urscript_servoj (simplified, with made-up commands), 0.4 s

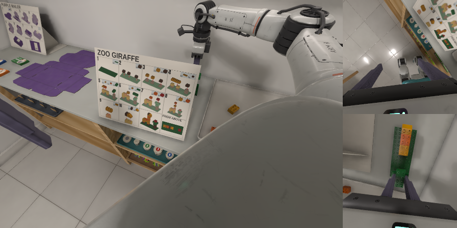R joints 95 61 -99 67 -86 87 -32, 516 -491 103, 0 -1 -100, 62 -79 1, 30. L joints 120 39 -87 113 121 -101 78, 344 140 295, 0 0 -100, 0 -100 0, 128. Torso joints 335. Base. Head -37 52. Camera 128 -44 497, 50 -38 -78, -60 -80 0
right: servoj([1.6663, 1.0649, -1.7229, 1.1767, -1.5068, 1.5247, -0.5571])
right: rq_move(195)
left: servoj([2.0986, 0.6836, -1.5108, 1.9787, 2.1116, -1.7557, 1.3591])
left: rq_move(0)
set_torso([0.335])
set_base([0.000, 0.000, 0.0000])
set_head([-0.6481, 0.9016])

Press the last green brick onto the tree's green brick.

right: servoj([1.6678, 1.0713, -1.7183, 1.1803, -1.4990, 1.5287, -0.5601])
right: rq_move(171)
left: servoj([2.1003, 0.6833, -1.5097, 1.9770, 2.1133, -1.7575, 1.3585])
set_base([0.000, 0.000, 0.0001])
set_head([-0.6468, 0.9014])
